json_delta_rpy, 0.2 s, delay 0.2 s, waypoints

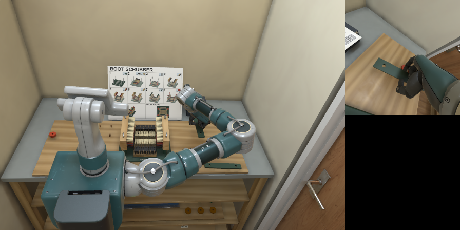R 511 -400 138, 9 11 -99, 0 -99 -11, 13, tips 17 28 106, 17 67 107, 6 45 62, -10 43 56, -22 42 51. Base. Camera -424 -153 996, 76 -9 -64, -6 -100 7

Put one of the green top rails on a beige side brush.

{"arm": {"position": {"x": -0.5, "y": 68.8, "z": 16.5}, "rotation": {"roll": -0.8, "pitch": 1.1, "yaw": 0.1}, "grip": 0.00, "thumb": {"thumb_x": 2.0, "thumb_y": 13.5, "thumb_z": -7.0}, "index": {"index_x": 2.0, "index_y": -10.5, "index_z": -3.5}, "middle": {"middle_x": 0.0, "middle_y": 0.0, "middle_z": 0.4}, "ring": {"ring_x": 0.1, "ring_y": -0.4, "ring_z": 0.0}, "little": {"little_x": 0.8, "little_y": -1.0, "little_z": 1.2}}, "base": {"forward": 0.0, "left": -0.1, "turn_left": 0.0}}
